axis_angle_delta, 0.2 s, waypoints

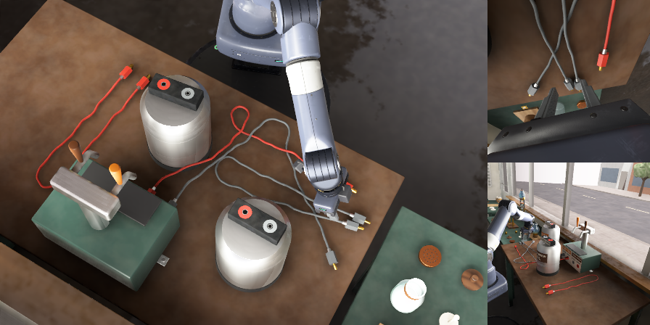R 624 277 86, 3 31 -95, -97 22 4, 46. Camera 1224 89 1590, -41 -3 -91, -15 99 3

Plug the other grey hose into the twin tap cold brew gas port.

position: 1.1 4.4 -0.2; rotation: 0.59 -0.22 0.77 16.1
